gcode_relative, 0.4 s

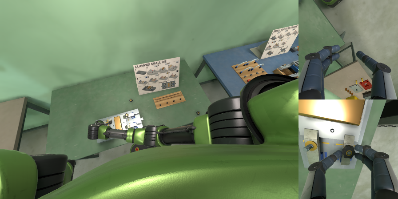R 305 270 94, -13 -5 -99, -95 -28 14, 31, tips 0 -24 146, 12 24 147, -12 23 147. L 89 717 351, 0 0 -100, -80 60 0, 40, tips 0 29 145, 12 -28 146, -12 -29 147. Base. Camera 91 -12 957, 42 -11 -90, -25 -97 0

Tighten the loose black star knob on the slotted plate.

T1 G91 G1 X0.0 Y-0.3 Z-0.5 A-0.1 B-0.1 C-1.0 S17.5
T1 M100 (thumb) 0.0 5.2 0.0
T1 M100 (index) 0.0 -3.4 -0.4
T1 M100 (middle) 0.0 -7.7 0.0
T2 G91 G1 X0.0 Y0.0 Z0.0 A0.0 B0.0 C0.0 S40.7
